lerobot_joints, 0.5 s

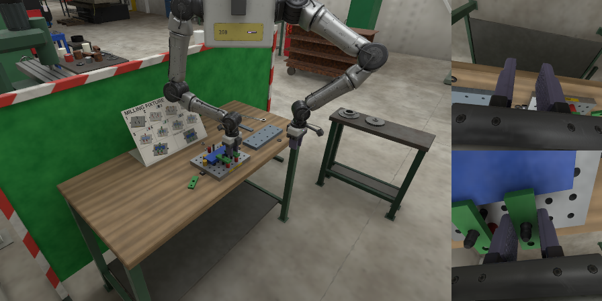R joints 3 15 -67 92 8 -79 14, 203 -18 955, 0 0 -100, -79 62 0, 27. L joints 55 54 -123 115 34 -52 -39, 249 279 1040, 0 0 -100, 79 -62 0, 28. Torso joints 728. Base. Camera 1331 36 1739, -82 -6 -57, -7 100 -1
{"right_j1.pos": 2.9, "right_j2.pos": 15.1, "right_j3.pos": -67.2, "right_j4.pos": 92.1, "right_j5.pos": 8.4, "right_j6.pos": -79.1, "right_j7.pos": 14.1, "right_grip.pos": 29, "left_j1.pos": 54.9, "left_j2.pos": 53.7, "left_j3.pos": -122.9, "left_j4.pos": 115.1, "left_j5.pos": 33.5, "left_j6.pos": -52.5, "left_j7.pos": -39.1, "left_grip.pos": 30, "t1.pos": 727.7, "forward.pos": 0.0, "left.pos": 0.0, "turn_left.pos": 0.0}

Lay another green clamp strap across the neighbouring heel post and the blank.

{"right_j1.pos": 2.9, "right_j2.pos": 14.9, "right_j3.pos": -67.2, "right_j4.pos": 91.7, "right_j5.pos": 8.4, "right_j6.pos": -78.8, "right_j7.pos": 14.1, "right_grip.pos": 46, "left_j1.pos": 54.9, "left_j2.pos": 53.7, "left_j3.pos": -122.9, "left_j4.pos": 115.1, "left_j5.pos": 33.5, "left_j6.pos": -52.5, "left_j7.pos": -39.1, "left_grip.pos": 30, "t1.pos": 727.7, "forward.pos": -0.1, "left.pos": 0.0, "turn_left.pos": 0.0}
